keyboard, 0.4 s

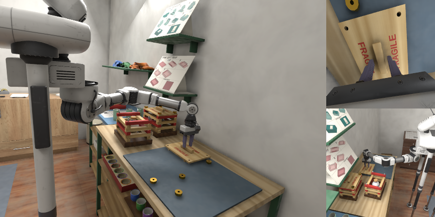R 184 428 1007, 0 100 0, -84 0 -55, 38. Base. Camera 490, 2 21 98, 100 -9 0

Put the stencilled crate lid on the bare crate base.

> f15 x29
